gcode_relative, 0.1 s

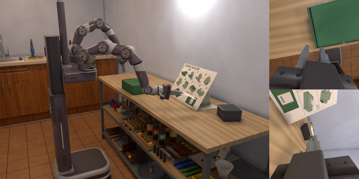R 588 -571 145, 91 -38 -13, 12 -5 99, 0. L 483 182 172, 18 0 -98, -36 -93 -6, 30. Base. Camera -296 -1794 602, 39 88 -28, 91 -41 -1

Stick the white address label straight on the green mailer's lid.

T1 G91 G1 X0.5 Y-0.5 Z-0.8 A0.0 B0.0 C0.0 S0.0
T2 G91 G1 X0.4 Y-0.4 Z-0.1
